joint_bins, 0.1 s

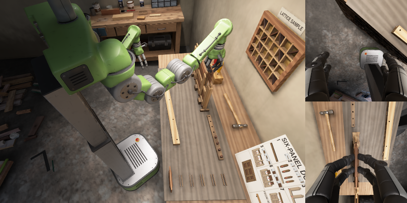R joints -1 44 37 36 110 160 -35, 659 -183 349, 0 0 -100, -83 56 0, 2, tips 18 -8 147, 18 9 147, -18 8 146, -18 -10 147. L joints 19 -32 86 60 61 -149 132, 426 315 230, 0 0 -100, 0 -100 0, 126, tips 18 74 147, 18 -74 147, -18 -74 147, -18 74 147. Torso joints 823. Base. Camera -31 -602 989, 31 54 -78, 81 -58 -8

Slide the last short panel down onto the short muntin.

128 127 120 136 133 122 133 0 128 128 128 128 128 128 128 128 128 128 128 128 128 128 128 128 128 128 128 255 128 128 128 128 128 128 128 128 128 128 128 128 128 128 128 128
